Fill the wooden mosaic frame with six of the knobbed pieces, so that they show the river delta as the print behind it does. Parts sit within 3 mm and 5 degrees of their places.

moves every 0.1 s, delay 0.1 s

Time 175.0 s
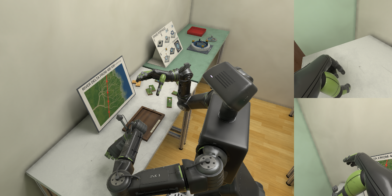C540 R503652446442530424421457543096t515488623i521606624m504606625r487607622l472604602e566721498 L455729405458586528556500583015t515475625i515432626m506457575r490460566l479461559e482686342

B500520514
B500512508
hold
hold
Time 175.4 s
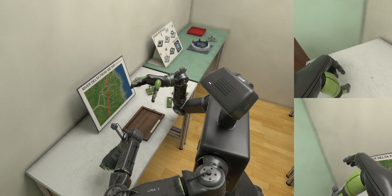C540 R499652436445530422419457540096t515488623i521606624m504606625r487607622l472604602e558721488 L452729393458587527553500585015t515475625i515432626m506457575r490460566l479461559e481686329

hold
hold
hold
hold
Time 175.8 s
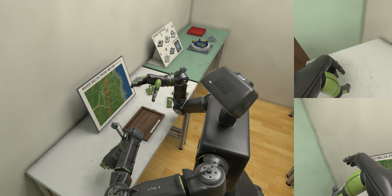C540 R499652438445530422419457540096t515488623i521606624m504606625r487607622l472604602e558721488 L452729395457587526553500585015t515475625i515432626m506457575r490460566l479461559e481686329

Rm500497500
Ri498500500m500480498r500487501l500497502
Ri496500500m501453483r500460494l502476507
Ri495500500m502444459r502439468l506444494
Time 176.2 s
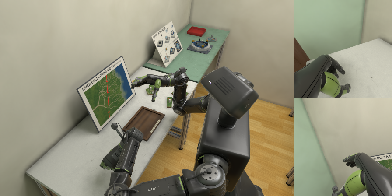C540 R499652437445530422419457540096t515488623i520606624m504594625r487599622l472603603e558721488 L452729394457587526553500585015t515475625i515432626m506457575r490460566l479461559e481686329

Rm502459454r503448451l507438465
Ri498500500m501483466r502474452l505460454
Rr501495473l502489463
Rr500500490l500501487
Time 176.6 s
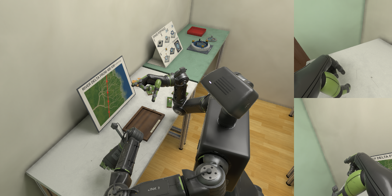C540 R499652437445530422419457540071t515488623i516604624m506544577r490540572l479537569e558721488 L452729394457587526553500585015t515475625i515432626m506457575r490460566l479461559e481686329

Rt500502501i499498501r500500497l500502494
R502498500498499500500t500512501i499489501 L500494498
R503496500495497500500i500488501 L499487495500499500500
R504494500492494500500t500513501i500488500 L496483485500496500500e499488491
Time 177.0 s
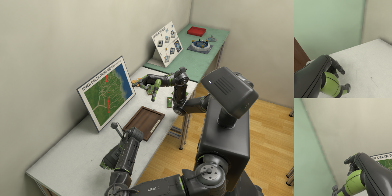C540 R499652437446528421419458540063t515493624i515598626m506543575r490540566l478539560e558721488 L452728394457587526553500585015t515475625i515432626m506457575r490460566l479461559e481686328

R506493500489493500500i500489500 L492485472500492500500e499481482
R507491502487493500500t500505498i500487500 L488487461500489500500e502482474
R508489503486492499500t500509499i500487500 L486488454500488500500e505485468
R508488505486491500500t500511500i500488500 L485489453500487500500e506486470
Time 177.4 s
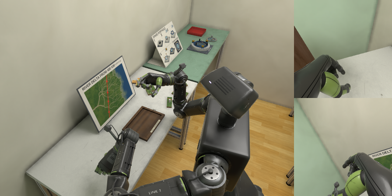C540 R502647438456512411414466538041t515506624i515580625m506543575r490540566l478539559e559724484 L447721378454586520540500592015t515475625i515432626m506457575r490460566l479461559e481678317

R508489507485492500500t500512500i500488500 L486493454500487500500e508492470
R509487509484492500500t500511500i500495500 L487494460500489500500e508495477
R509486510484492500500t500509500i500495500 L489496466500490500500
R509487512484493500500i500499500 L492498474500493500500
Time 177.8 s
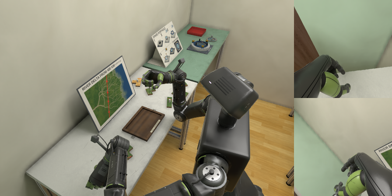C540 R505643441466493406410473535024t515518624i515572625m506543574r490540566l478539559e559727481 L441719362452587513526500597015t515475625i515432626m506457575r490460566l479461559e484675308

R509487514485493500500t500508498i501487497m500500498r500500499l501500499 L495498481
R509488514486494500500t500504500i500498500m500501500r501500500l501500500 L497499489
R509488513487495500500t501508498i501491498m500500499 L500499496
R508489513488495501500t500497501i499504501m500500501r500500501
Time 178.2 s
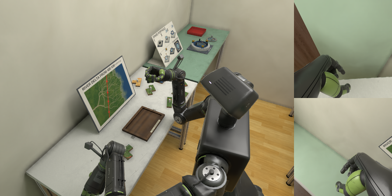C540 R509637447474472407407481532014t515526624i516565625m506543573r490540565l479539559e559729477 L439719355451587511521500598015t515475625i515432626m506457575r490460566l479461559e486675302

R506491512490496501500t500503499i500496499r499500500
R504494508493497500500t499497501i499505501 L501499500
R503497503497499500500
hold
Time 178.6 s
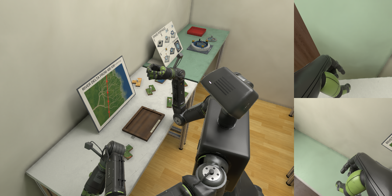C540 R511633451479461411406484529013t515526624i516566625m506543574r490540566l479539559e558730475 L439719355451587511521500598015t515475625i515432626m506457575r490460566l479461559e486675302

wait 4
R502499500 L501499501
hold
R502499500
hold
hold
R502499500
R503498500
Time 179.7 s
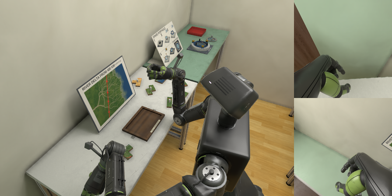C540 R511633451479461411406484529016t515525624i515568625m506543574r490540566l479539559e558730475 L439719355451587511521500598015t515475625i515432626m506457575r490460566l479461559e486675302

R504497499498498500500
R506496499497496500500
R508495500496495501500e502500501
R510493500494494501500e505500503 L501498500
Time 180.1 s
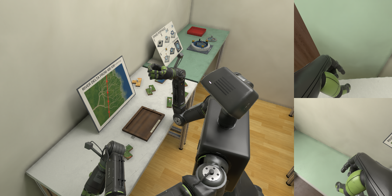C540 R513632451482458411405485526016t515525624i515568625m506543574r490540566l479539559e558730475 L439719355451587511521500598015t515475625i515432626m506457575r490460566l479461559e486675302

R512491501492492500500e506500504
R514490501491489500500e506500505
R516489502490488500500e507500507
R518488503488486499500e508500507
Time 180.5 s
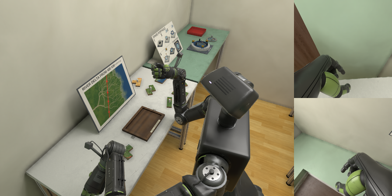C540 R518628452494447415402487515016t515525624i515568625m506543574r490540566l479539559e560731477 L439719355451587511521500598015t515475625i515432626m506457575r490460566l479461559e486675302

R519486505487485499500e509500508
R520485508485483498500e510500508
R521485510484481497500e511500509
R521484513482479496500e512499509
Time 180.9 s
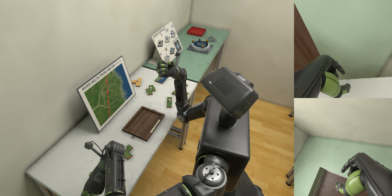C540 R527621455511431429401490495016t515525624i515568625m506543574r490540566l479539559e564730480 L439719355451587511521500598015t515475625i515432626m506457575r490460566l479461559e486675302

R520484517481478495500e512499509
R518484520480476494500e513499510
R515484524478475492500e514498511
R512485527477474491500e514497511
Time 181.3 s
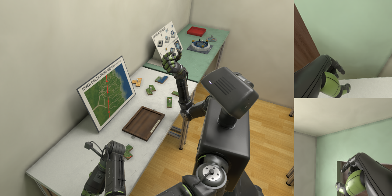C540 R535614464524412458407492464016t515525624i515568625m506543574r490540566l479539559e570730485 L439719355451587511521500598015t515475625i515432626m506457575r490460566l479461559e486675302

R509486530475472490500e515497510
R503488533474470488500e516496511
R497491535473470486500e516495511
R491496536472469484500e517495511
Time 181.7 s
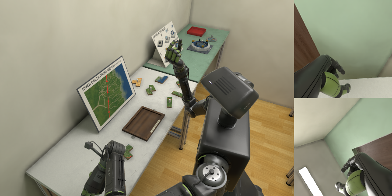C540 R537608479516401503427486433016t515525624i515568625m506543574r490540566l479539559e577728490 L439719355451587511521500598015t515475625i515432626m506457575r490460566l479461559e486675302

R486500535471469483500e517494511
R480505533469469482500e517492512
R474510531468469480500
R469517527467469479500
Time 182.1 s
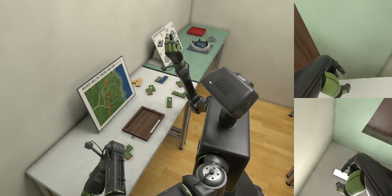C540 R527611496479414546457465417016t515525624i515568625m506543574r490540566l479539559e585725496 L439719355451587511521500598015t515475625i515432626m506457575r490460566l479461559e486675302

R468523522466470478500
R467530516466471476500e518488511
R469535510466474475500e518486511
R472537504467476474500e516485512
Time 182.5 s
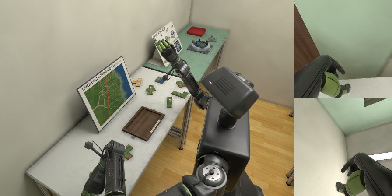C540 R511624506433458561475435428016t515525624i515568625m506543574r490540566l479539559e593720501 L439719355451587511521500598015t515475625i516432626m506457575r490460566l479461559e486675302

R477538498469478473500e515483512
R483539494472481473500e515482512
R491538492475484473500e515481511
R498536493478487473500e515481510
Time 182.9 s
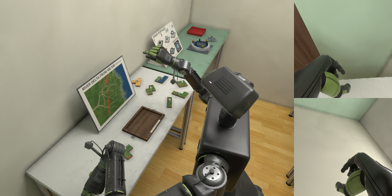C540 R501644504411514544464419453016t515525624i515568625m506543574r490540566l479539559e600713506 L439719355451587511521500598015t515475625i515432626m506457575r490460566l479461559e486675302

R505535497480490472500e515481509
R514536505481492472500e517484506
R524541519480495471500
R533545533480500472500
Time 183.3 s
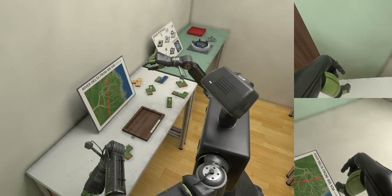C540 R506662504422559520437428471016t515525624i515568625m506543574r490540566l479539559e607706509 L439719355451587511521500598015t515475625i515432626m506457575r490460566l479461559e486675302

R539545541481504474500e526500494
R542543542482506478500e527498493
R545540539483506481500e527500491
R548537534484507483500e526502489
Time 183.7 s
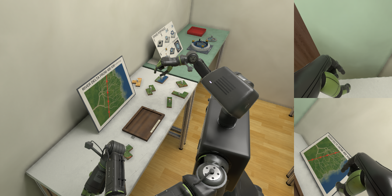C540 R524682520448586502414449493016t515525624i515568625m506543574r490540566l479539559e617706506 L439719355451587511521500598015t515475625i515432626m506457575r490460566l479461559e486675302

R551533528485506484500e525499489
R552528523486505485500e525496490
R553523518487505487500e524495490
R553518514488505489500e523495490
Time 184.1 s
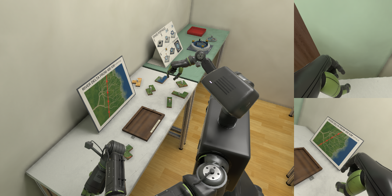C540 R547696531468593485406469510016t515525624i515568625m506543574r490540566l479539559e628706501 L439719355451587511521500598015t515475625i516432626m506457575r490460566l479461559e486675302

R552514510488504490500e522493490
R550510507489503491500e520491491
R547506504490503492500e518491492
R544503502491502493500e517491492
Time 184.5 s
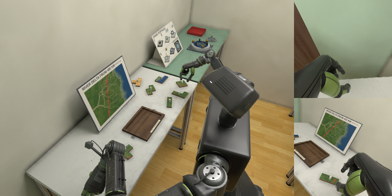C540 R569701534479593470403484519016t515525624i515568625m506543574r490540566l479539559e637704497 L439719355451587511521500598015t515475625i515432626m506457575r490460566l479461559e486675302

R540501500493502494500e515491493
R537499499494501495500e514491493
R533497498494501496500e512491494
R529495497495501497500e511491495
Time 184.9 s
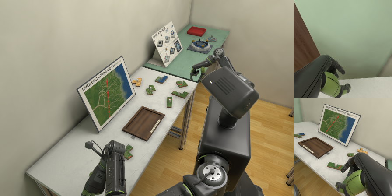C540 R586701533485590460403493522016t515525624i515568625m506543574r490540566l479539559e644701493 L439719355451587511521500598015t515475625i515432626m506457575r490460566l479461559e486675302

R525495497496501497500e509492495 L500500499
R521495497496500498500e507493496
R517495497497500498500e506494497
R513497497498500498500e505495498
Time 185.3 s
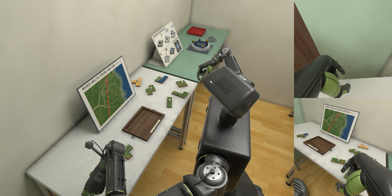C540 R597699532487588455403497524016t515525624i515568625m506543574r490540566l479539559e648697491 L439719355451587511521500598015t515475625i516432626m506457575r490460566l479461559e486675302

R509497497e504497498
R505497498499500500500
hold
hold
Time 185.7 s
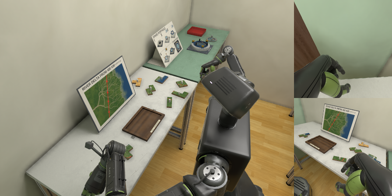C540 R600698532487587453403499524016t515525624i515568625m506543574r490540566l479539559e650696490 L439719355451587511521500598015t515475625i515432626m506457575r490460566l479461559e486675302

hold
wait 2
R499498498
hold
hold
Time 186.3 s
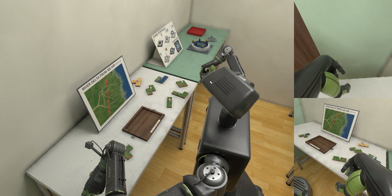C540 R600698531488587453403499524016t515525624i515568625m506543574r490540566l479539559e650696490 L439719355451587511521500598015t515475625i515432626m506457575r490460566l479461559e486675302

R499499499
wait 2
R495502501
R488506504
R479512509
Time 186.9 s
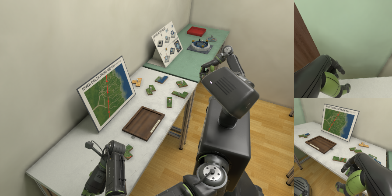C540 R599699532487587453403499524016t515525624i515568625m506543574r490540566l479539559e649696491 L439719355451587511521500598015t515475625i515432626m506457575r490460566l479461559e486675302

R472516513
R466521516
R462525519e486496514
R461528519e485493516
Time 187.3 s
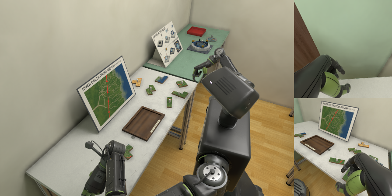C540 R588706537488587453403499524016t515525624i515568625m506543574r490540566l479539559e645696495 L439719355451587511521500598015t515475625i516432626m506457575r490460566l479461559e486675302

R461529519
R463529518
R466528516
R472524513
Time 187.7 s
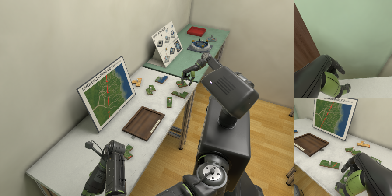C540 R571719546488587452403500524016t515525624i515568625m506543574r490540566l479539559e637693502 L439719355451587511521500598015t515475625i515432626m506457575r490460566l479461559e486675302

R477519511
R484513508e489491509
R489509504
R495505501
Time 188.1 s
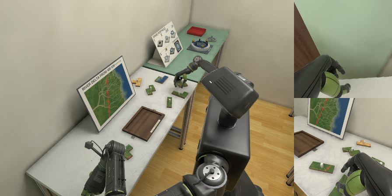C540 R561728551488587452403499524016t515525624i515568625m506543574r490540566l479539559e631689508 L439719355451587511521500598015t515475625i515432626m506457575r490460566l479461559e486675302

R498500500
hold
hold
hold
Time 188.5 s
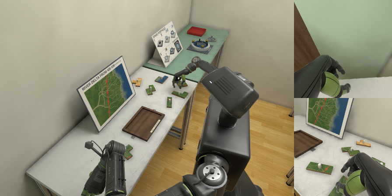C540 R560730552487587453403499524016t515525624i515568625m506543574r490540566l479539559e629689509 L439719355451587511521500598015t515475625i516432626m506457575r490460566l479461559e486675302

hold
hold
R502499499
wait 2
R501498498
hold
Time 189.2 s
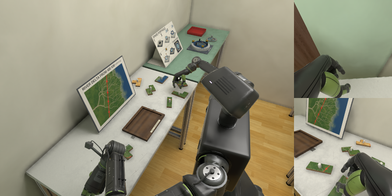C540 R560730552487587453403499524016t515525624i515568625m506543574r490540566l479539559e630689508 L439719355451587511521500598015t515475625i515432626m506457575r490460566l479461559e486675302

R503500498
R508504498
R512510497
R511517497
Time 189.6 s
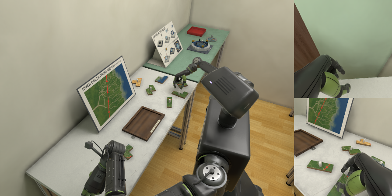C540 R562731552487587453403499524016t515525624i515568625m506543574r490540566l479539559e630690508 L439719355451587511521500598015t515475625i515432626m506457575r490460566l479461559e486675302

R508520497
R504517498
R501511499
hold
